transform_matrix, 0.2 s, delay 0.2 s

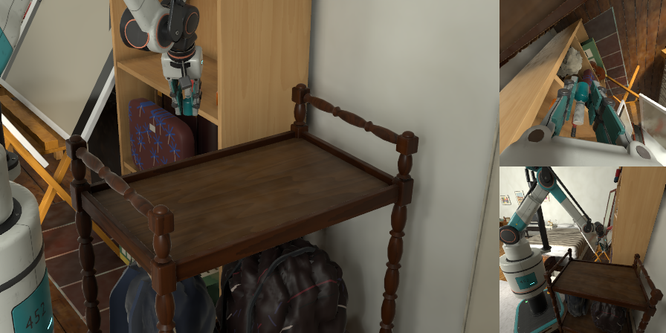R 208 705 801, -5 41 -91, -100 -9 1, 27. Camera 637 -890 1420, -15 89 -43, 98 18 1
matrix: 0.081 -0.996 -0.046 0.208 -0.905 -0.093 0.415 0.705 -0.417 0.008 -0.909 0.801; gripper: 0.027

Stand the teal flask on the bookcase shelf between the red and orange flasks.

matrix: -0.198 -0.976 0.092 0.191 -0.886 0.219 0.408 0.754 -0.418 0.000 -0.908 0.801; gripper: 0.000
